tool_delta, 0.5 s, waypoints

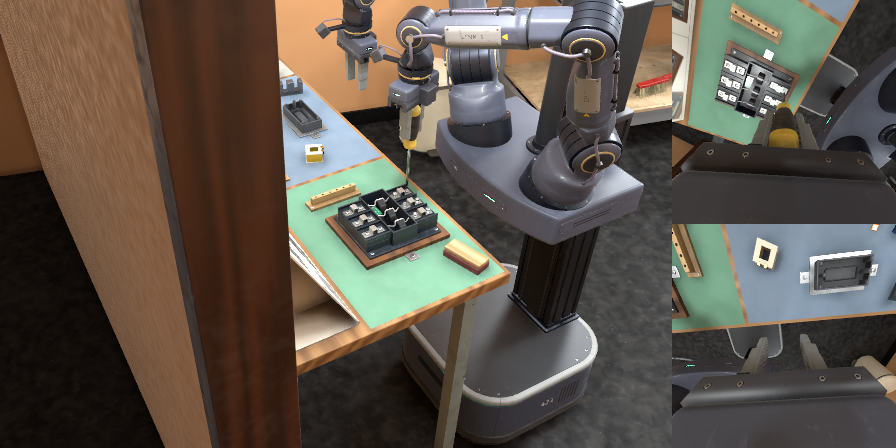R 46 887 1600, 0 100 0, -48 0 88, 45. L 152 840 1307, 0 100 0, 65 -1 76, 29. Base. Camera 1915, 0 64 77, 100 0 0

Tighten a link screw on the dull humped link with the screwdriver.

R500500500 L477494496500500469471
